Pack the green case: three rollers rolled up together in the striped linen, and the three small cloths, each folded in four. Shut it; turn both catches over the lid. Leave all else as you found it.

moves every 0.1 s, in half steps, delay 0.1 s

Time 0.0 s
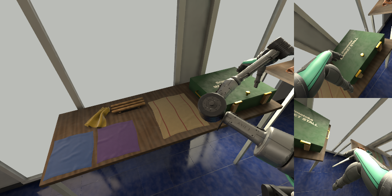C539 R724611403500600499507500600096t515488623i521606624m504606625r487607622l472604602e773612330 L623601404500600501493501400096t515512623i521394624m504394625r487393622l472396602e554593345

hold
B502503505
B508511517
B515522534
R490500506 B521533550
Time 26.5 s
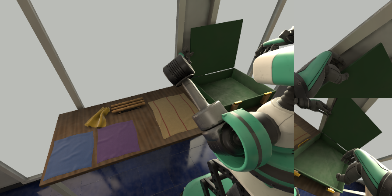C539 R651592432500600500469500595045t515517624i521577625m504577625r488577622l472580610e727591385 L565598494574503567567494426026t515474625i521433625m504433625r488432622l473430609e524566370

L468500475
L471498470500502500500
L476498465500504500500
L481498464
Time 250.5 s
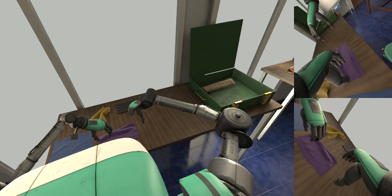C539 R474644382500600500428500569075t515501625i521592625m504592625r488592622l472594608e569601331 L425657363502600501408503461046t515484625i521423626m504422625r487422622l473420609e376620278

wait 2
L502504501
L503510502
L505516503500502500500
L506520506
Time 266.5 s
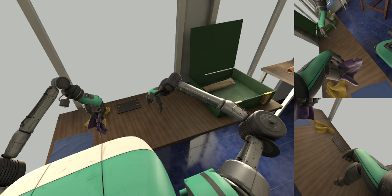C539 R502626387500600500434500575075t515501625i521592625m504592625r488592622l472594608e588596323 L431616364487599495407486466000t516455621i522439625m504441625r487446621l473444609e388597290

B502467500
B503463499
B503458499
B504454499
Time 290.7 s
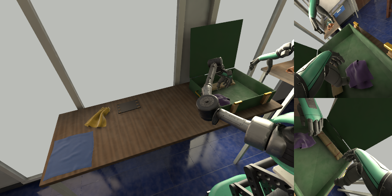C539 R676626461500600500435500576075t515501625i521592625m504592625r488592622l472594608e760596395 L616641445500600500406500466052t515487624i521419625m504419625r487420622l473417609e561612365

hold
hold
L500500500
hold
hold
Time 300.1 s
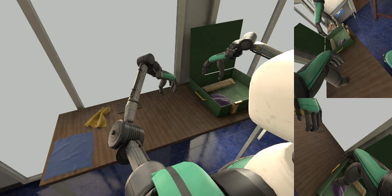C539 R573601413500600500435500576075t515501625i521592625m504592625r488592622l472594608e649580345 L512610395500600500407500463052t515487624i521420625m504420626r487419622l473417609e466595314

B492569500
B492569500
B493568499
B492567500
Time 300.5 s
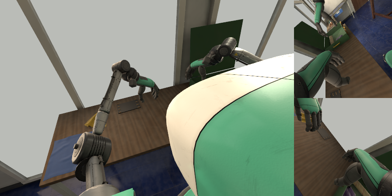C539 R547601401500600500435500576075t515501625i521592625m504592625r488592622l472594608e624580333 L487610383500600500407500463052t515487624i521420625m504420626r487419622l473417609e441595302

B493565500
B493563500
B493561499
B493559500
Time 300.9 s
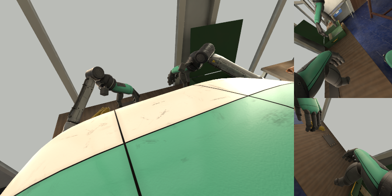C539 R526601392500600500435500576075t515501625i521592625m504592625r488592622l472594608e606580325 L466610374500600500407500463052t515487624i521420625m504420626r487419622l473417609e423595294

B494557500
B494554500
B494551499
B494548500
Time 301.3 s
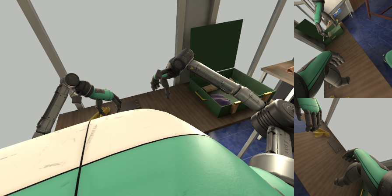C539 R503601381500600500435500576075t515501625i521592625m504592625r488592622l472594608e581580313 L442610363500600500407500463052t515487624i521420625m504420626r487419622l473417609e397595282

B495545500
B495541500
B496537499
B496534500
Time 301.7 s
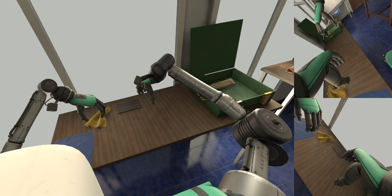C539 R488601374500600500436500576075t515501625i521592625m504592625r488592622l472594608e568580308 L428610356500600500407500463052t515487624i521420625m504420626r487419622l473417609e385595277

B497530500
B497526500
B498522500
B498518500
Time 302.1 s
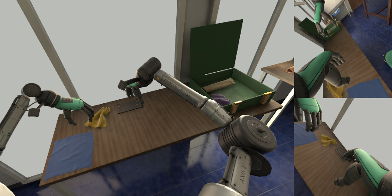C539 R476601369500600500436500576075t515501625i521592625m504592625r488592622l472594608e555580301 L415610351500600500407500463052t515487624i521420625m504420626r487419622l473417609e372595271

B498513500
B499508500
B500504500
hold
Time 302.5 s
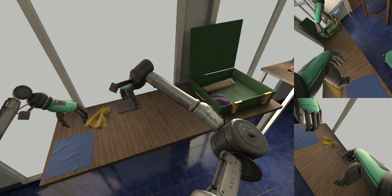C539 R472601367500600500436500576075t515501625i521592625m504592625r488592622l472594608e552580300 L411610349500600500407500463052t515487624i521420625m504420626r487419622l473417609e369595269

hold
hold
hold
L491506492500492500500t500501500i500499500m500499499r500499500l500499500
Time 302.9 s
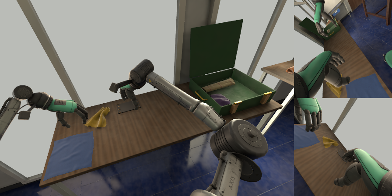C539 R472601367500600500436500576075t515501625i521592625m504592625r488592622l472594608e551580300 L411610349500600500407500463052t515487624i521420625m504420626r487419622l473417609e368595269

L482514487500484500500t500507500i500493500m500494499r500493500l500493500
L467524481499474502500m500493500l500495500
L458528476499468502500i500495500l500498500
L454532471497464501500i500498500l500499500
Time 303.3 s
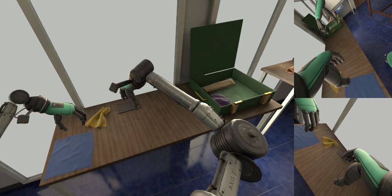C539 R472601367500600500436500576075t515501625i521592625m504592625r488592622l472594608e552580300 L408612347500600500411500454062t515492624i521415625m504415625r487414622l473411609e365599266

L455532470498464499500
L457532471497464501500
L456532472499464502500
L456532472499464502500
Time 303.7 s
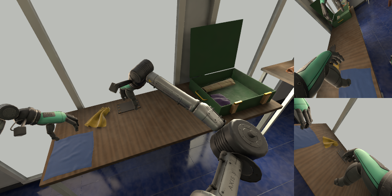C539 R472601367500600500436500576075t515501625i521592625m504592625r488592622l472594608e552580300 L399619341500600499426499433066t515493624i521413625m504413625r487413622l473410609e356606255

L456532472497464501500
L456532472497464501500
L454532471497462501500
L454532471499462502500
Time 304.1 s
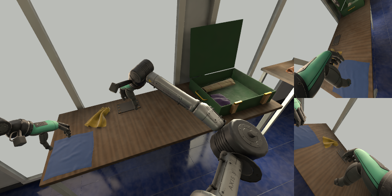C539 R472601367500600500436500576075t515501625i521592625m504592625r488592622l472594608e552580300 L389626335500600498448498415066t515493624i521413625m504413625r487413622l473410609e349611242

L456532472499464502500
L456532472499464502500
L456532472497464501500
L456532472497464501500
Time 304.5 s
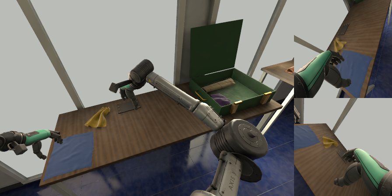C539 R472601367500600500436500576075t515501625i521592625m504592625r488592622l472594608e552580300 L380633330500600497472497404066t515493624i521413625m504413625r487413622l473410609e345613232

L456532472497464501500
L454532471499464502500
L456532472499464502500
L459528474499466502500
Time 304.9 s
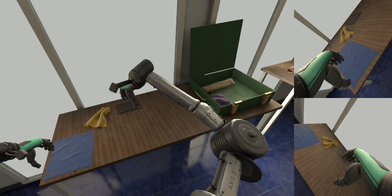C539 R472601367500600500436500576075t515501625i521592625m504592625r488592622l472594608e552580300 L370640324501600496497496400066t515493624i521413625m504413625r487413622l473410609e342613223

L466526478497470501500
L473520482497478501500
L481514489499486502500
L490506494499492502500
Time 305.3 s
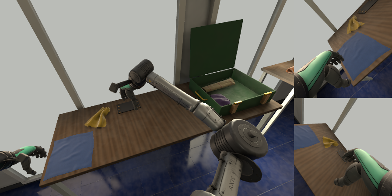C539 R472601367500600500436500576075t515501625i521592625m504592625r488592622l472594608e552580300 L364644320501600495516495401066t515494624i521413625m504413625r487413622l473410609e341614219

hold
hold
hold
hold
R497500498498502503500
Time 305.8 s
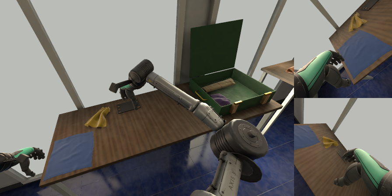C539 R472601367500600500436500576075t515501625i521592625m504592625r488592622l472594608e552580300 L363645320501600495518495402066t515494624i521413625m504413625r487413622l473410609e341614219

R490500497496504507500
R483500493493506512500
R474500490488508516500
R466500487483512522500
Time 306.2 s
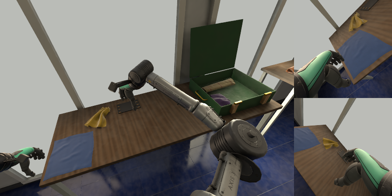C539 R469601366494600497438499578075t515501625i521592625m504592625r488592622l472594608e551581300 L363645320501600495518495402066t515493624i521413625m504413625r487413622l473410609e341614219

R460500486480514528500e496502502
R454498483475518532500
R451494481470520536500e496502502
R446492478464524542500e497506501
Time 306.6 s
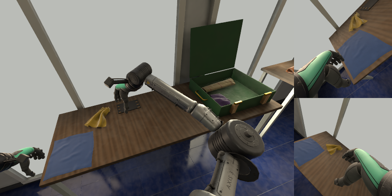C539 R461601363477596486446500584075t515501625i521592625m504592625r488592622l472594608e550581301 L363645320501600495518495402066t515493624i521413625m504413625r487413622l473410609e341614219

R442488476459526543500e497506501
R439482477453528547500e494510503
R439476479446530550500e494510503
R439472481438532552500e494510503
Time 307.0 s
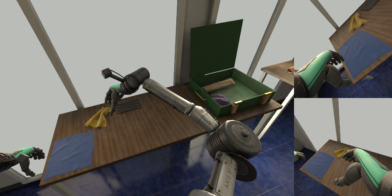C539 R447597357443574466462513592075t515501625i521592625m504592625r488592622l472594608e549583301 L363645320501600495518494402066t515494624i521413625m504413625r487413622l473410609e341614219

R440468484431534553500e494510503
R445464492424536553500e491514504
R451460497416536553500e491514504
R458458506409536554500e492514502
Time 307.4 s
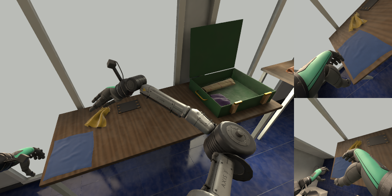C539 R435590354417535457473541587075t515501625i521592625m504592625r488592622l472594608e548585302 L363645320501600495518494402066t515493624i521413625m504413625r487413622l473410609e341614219

R463462513400536553500e491514504
R471466523396534553500e492514502
R479474529390532552500
R485480538384532553500
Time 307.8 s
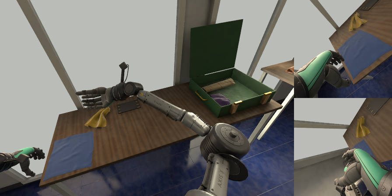C539 R426579359406471482466582546075t515501625i521592625m504592625r488592622l472594608e546588303 L363645320501600495518494402066t515494624i521413625m504413625r487413622l473410609e341614219

R491492543380530553500
R498502547376528556500
R502508549370526562500
R506506550363526574500
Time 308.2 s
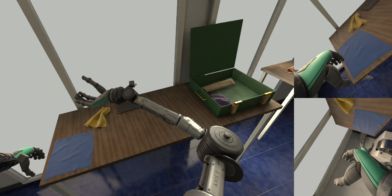C539 R426577370425447539437576484076t515501625i521592625m504592625r488593622l472594608e543592303 L363645320501600495518495402066t515493624i521413625m504413625r487413622l473410609e341614219

R511504545363526583500
R510502538378530580500
R500500523409534566500
R495498513436538547500e462542501
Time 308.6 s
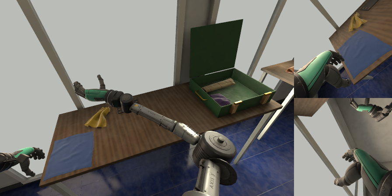C539 R429579381462476589408503461076t515501625i521592625m504592625r488593622l472594608e540598303 L363645320501600495518494402066t515494624i521413625m504413625r487413622l473410609e341614219

R495506501449538533500e456546500
R498518492450538522500e454544499
R503530483450536520500e455540497
R503542474445532515500e458536497
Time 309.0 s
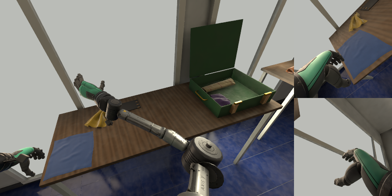C539 R429583381489508599404472492076t515501625i521592625m504592625r488593622l472594608e531607303 L363645320501600495518494402066t515493624i521413625m504413625r487413622l473410609e341614219

R499564462434526518500e462526499
R483590449419520525500e469510505
R476602442413520531500e480492511
R476596442418520531500e486482513
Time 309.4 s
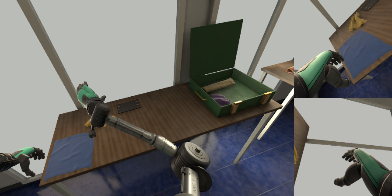C539 R428599373501554584411463525076t515501625i521592625m504592625r488593622l472594608e525609303 L363645320501600495518495402066t515493624i521413625m504413625r487413622l473410609e341614219

R482586443425524526500e490480513
R489578443431526520500e490480513
R495570444436528514500e493482512
R500560447443528511500e494482510
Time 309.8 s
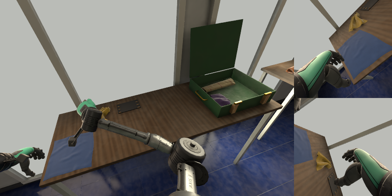C539 R425618359500588547424469557076t515501625i521592625m504592625r488593622l472594608e523606306 L363645320501600495518494402066t515494624i521413625m504413625r487413622l473410609e341614219

R505552452451530509500e495484509
R507544456458528506500e496486507
R509538459464526502500e496488507
R511530465468524500500e496488507
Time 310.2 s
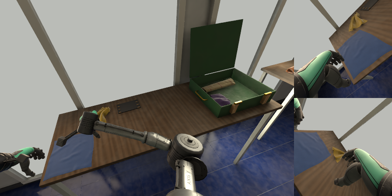C539 R426629349501599516439488578076t515501625i521592625m504592625r488593622l472594608e523603307 L363645320501600495518495402066t515493624i521413625m504413625r487413622l473410609e341614219

R510524471475520499500e495490504
R507518479480516498500e496492502
R505514482485512498500e496494502
R504510489489510498500e498496503
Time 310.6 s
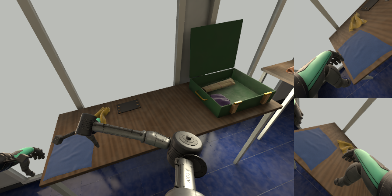C539 R427634343502600500449501586076t515501625i521592625m504592625r488593622l472594608e522602308 L363645320501600495518495402066t515493624i521413625m504413625r487413622l473410609e341613219

R501504494
R501500498
hold
hold
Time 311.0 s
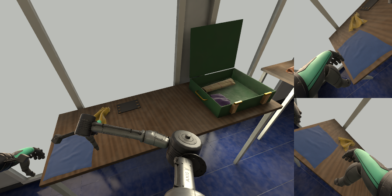C539 R428635341503600496453505588076t515501625i521592625m504592625r488593622l472594608e522601308 L363645320501600495518495402066t515494624i521413625m504413625r487413622l473410609e341614219

R491510495t500503500i500495500m500496500r500496500l500496501 L501508498
R482524492t500504500m500495500r500495500 L501516498
R468542484500502500500 L501528498
R458552481t500502500m500499500 L501536498
R455558479500502500500t500508500i500495500m500498500 L501542498
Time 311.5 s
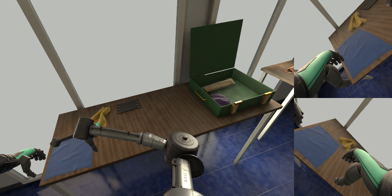C539 R425639340503600496453505588068t515505625i521587625m504588625r488588622l472590609e519603308 L363648320501600495518495402066t515493624i521413625m504413625r487413622l473410609e342614218

R455560479500502500500t500501500i500499500m500499500 L501540498
R455560479i500501500m501500500 L501540498
R455558479499502502500m500501500 L502538497
R460552482 L501536498
